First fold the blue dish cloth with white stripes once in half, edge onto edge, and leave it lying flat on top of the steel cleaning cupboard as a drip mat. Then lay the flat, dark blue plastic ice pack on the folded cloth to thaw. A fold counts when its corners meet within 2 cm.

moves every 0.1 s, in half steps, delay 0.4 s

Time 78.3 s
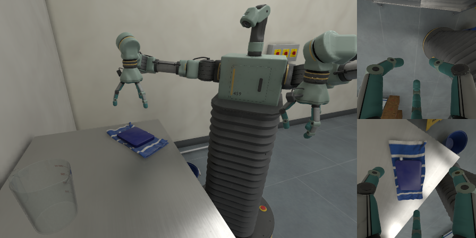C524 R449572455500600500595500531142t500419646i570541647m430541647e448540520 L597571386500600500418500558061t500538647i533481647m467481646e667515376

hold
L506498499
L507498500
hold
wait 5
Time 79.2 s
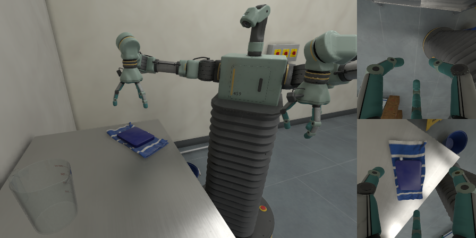C524 R449572455500600500595500531142t500419646i570541647m430541647e448540520 L598571386500600500418500558061t500538647i533481647m467481646e667515376

hold
hold
hold
hold
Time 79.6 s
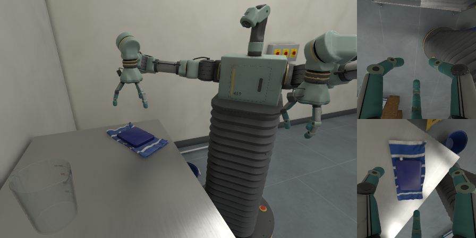C524 R449572455500600500595500531142t500419646i570541647m430541647e448540520 L598571386500600500418500558061t500538647i533481647m467481646e667515376

hold
hold
hold
hold
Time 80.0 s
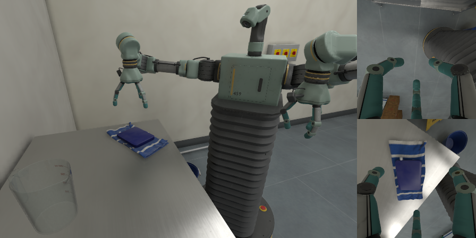C524 R449572455500600500595500531142t500419646i570541647m430541647e448540520 L598571386500600500418500558061t500538647i533481647m467481646e667515376

done
